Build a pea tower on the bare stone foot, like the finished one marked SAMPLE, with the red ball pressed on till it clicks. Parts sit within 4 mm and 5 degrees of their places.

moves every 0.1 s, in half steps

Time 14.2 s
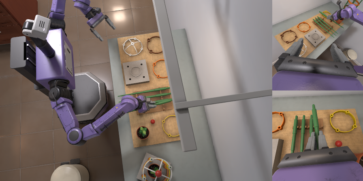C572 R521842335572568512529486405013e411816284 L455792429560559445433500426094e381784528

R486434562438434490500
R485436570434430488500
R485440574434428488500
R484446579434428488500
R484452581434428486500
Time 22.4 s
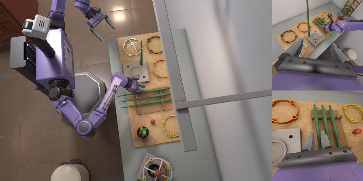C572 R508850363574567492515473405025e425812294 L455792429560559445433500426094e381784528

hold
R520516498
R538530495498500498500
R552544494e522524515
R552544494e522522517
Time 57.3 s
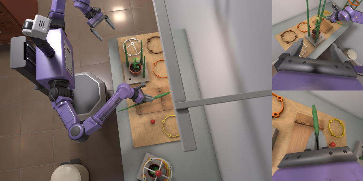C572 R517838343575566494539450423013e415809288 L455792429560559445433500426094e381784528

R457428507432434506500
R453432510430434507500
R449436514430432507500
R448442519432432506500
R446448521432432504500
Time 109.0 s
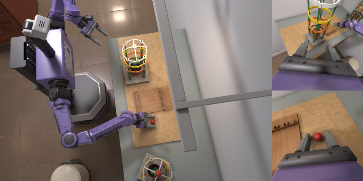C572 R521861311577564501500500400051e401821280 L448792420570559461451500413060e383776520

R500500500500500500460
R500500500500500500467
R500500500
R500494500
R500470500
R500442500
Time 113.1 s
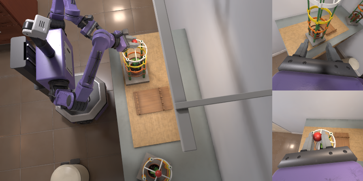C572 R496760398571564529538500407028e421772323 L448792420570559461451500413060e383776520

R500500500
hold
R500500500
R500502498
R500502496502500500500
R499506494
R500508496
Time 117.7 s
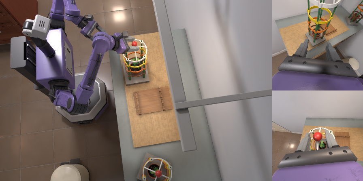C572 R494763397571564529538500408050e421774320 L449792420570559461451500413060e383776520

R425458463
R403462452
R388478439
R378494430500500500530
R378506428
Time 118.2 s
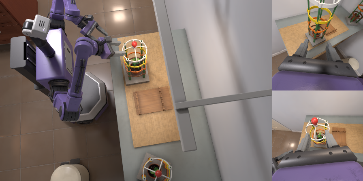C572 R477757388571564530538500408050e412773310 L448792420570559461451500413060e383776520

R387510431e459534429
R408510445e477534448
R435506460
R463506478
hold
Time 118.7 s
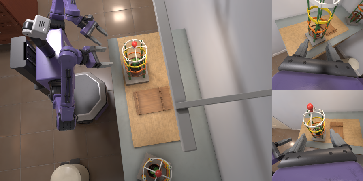C572 R460759377571564530538500408080e406779300 L448792420570559461451500413060e383776520

hold
hold
hold
R500500500
hold
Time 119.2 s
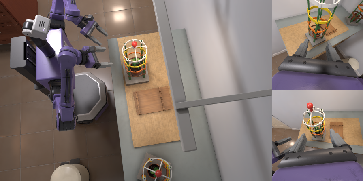C572 R459759377571564529538500408080e406779300 L448792420570559461451500413060e383776520

hold
hold
hold
hold
hold
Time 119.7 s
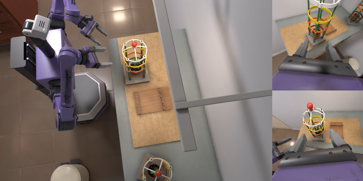C572 R459759377571564529538500408080e406779300 L448792420570559461451500413060e383776520

done
